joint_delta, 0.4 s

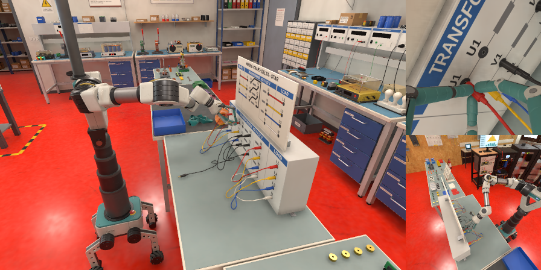R joints 104 34 -124 103 38 -56 -81, 782 -138 1030, 75 -5 -66, -66 4 -75, 6, tips 0 -7 195, 9 3 197, -11 4 198. Torso joints 395. Base. Camera 258 -1279 1619, 24 85 -48, 96 -28 -1

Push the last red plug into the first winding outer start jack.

R333529498501003357735521t500487506i507507503m494507503 B500500500
